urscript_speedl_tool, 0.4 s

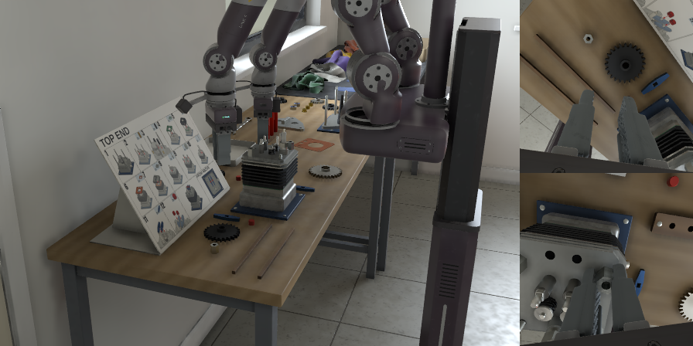R 10 522 1596, 0 100 0, 0 0 100, 16. L -85 475 1320, 1 100 0, -31 0 95, 27. Base. Camera 694, 0 36 93, 100 0 0

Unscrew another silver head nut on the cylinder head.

speedl(in_tool([0.001, 0.001, 0.000, 0.00, 0.00, 0.69]), a=5) # right
rq_move(171) # right
speedl(in_tool([0.001, 0.001, 0.000, 0.00, 0.00, 0.00]), a=5) # left
rq_move(182) # left
set_base([0.000, 0.000, 0.000])
